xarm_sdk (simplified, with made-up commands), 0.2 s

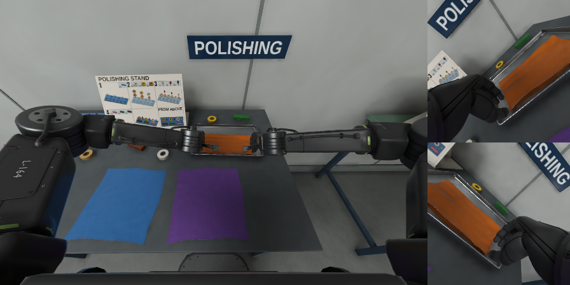R 533 -173 84, 12 0 -99, 99 -4 12, 17, tips 13 25 105, 17 54 105, 4 54 105, -11 54 102, -24 56 92. L 541 53 85, 12 0 -99, -99 3 -12, 16, tips 13 -25 105, 18 -54 105, 3 -53 105, -11 -54 102, -23 -55 92. Base. Head 0 48. Camera 133 -1 565, 67 0 -74, 0 -100 0
right.set_servo_cartesian([532.9, -173.3, 84.2, 173.2, -0.2, 87.8])
right.set_gripper_position(174)
right.move_thumb(12.7, 24.6, 104.6)
right.move_index(17.3, 53.8, 105.0)
right.move_middle(3.6, 53.5, 105.3)
right.move_ring(-10.8, 54.0, 102.2)
right.move_little(-23.5, 56.1, 91.8)
left.set_servo_cartesian([540.7, 53.0, 85.0, -173.0, 0.0, -91.9])
left.set_gripper_position(169)
left.move_thumb(13.0, -24.8, 104.6)
left.move_index(17.5, -53.5, 104.9)
left.move_middle(3.1, -53.4, 105.1)
left.move_ring(-10.8, -54.0, 102.1)
left.move_little(-23.2, -55.3, 92.3)
base.move(0.0, 0.0, 0.0)
head.move(-0.1, 48.0)

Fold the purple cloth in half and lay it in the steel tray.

right.set_servo_cartesian([513.9, -173.7, 95.5, 179.2, 0.0, 87.9])
right.set_gripper_position(173)
right.move_thumb(12.7, 24.7, 104.6)
right.move_index(17.4, 54.3, 105.4)
right.move_middle(3.6, 53.3, 105.3)
right.move_ring(-10.7, 53.5, 101.6)
right.move_little(-23.5, 56.2, 91.8)
left.set_servo_cartesian([522.2, 55.2, 96.0, -179.3, 0.0, -91.9])
left.set_gripper_position(168)
left.move_thumb(13.1, -25.0, 104.6)
left.move_index(17.5, -54.0, 104.7)
left.move_middle(3.1, -53.5, 105.8)
left.move_little(-23.5, -55.9, 92.2)
base.move(0.0, -0.1, 0.0)
